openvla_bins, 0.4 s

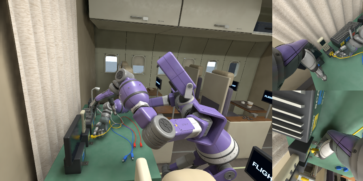R -252 276 853, -21 35 -91, -4 93 36, 1, tips 15 35 124, 16 57 126, 6 45 63, -10 44 56. L -167 114 728, -6 96 29, 100 8 -4, 96, tips 15 12 123, 21 -106 124, 4 -106 125, -13 -107 122. Base. Camera 569, 6 -96 -29

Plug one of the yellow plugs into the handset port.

128 128 129 122 132 126 0 128 128 128 128 128 128 128 128 128 128 128 128 128 128 128 128 128 128 255 128 128 128 128 128 128 128 128 128 128 128 128 128 128 128
